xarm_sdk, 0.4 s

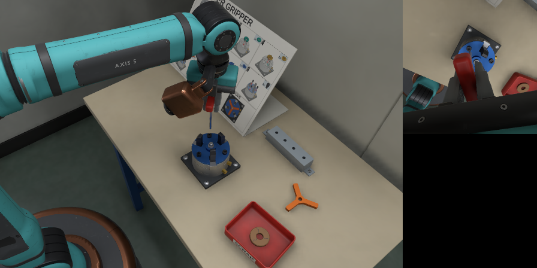R 606 10 202, 0 0 -100, 80 -60 0, 17. Camera 324 -507 840, 27 55 -79, 90 -44 0
arm.set_servo_cartesian([605.9, 10.1, 202.2, -180.0, 0.3, 52.8])
arm.set_gripper_position(131)

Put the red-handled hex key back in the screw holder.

arm.set_servo_cartesian([647.2, -19.2, 227.9, -179.9, 0.4, 44.2])
arm.set_gripper_position(0)
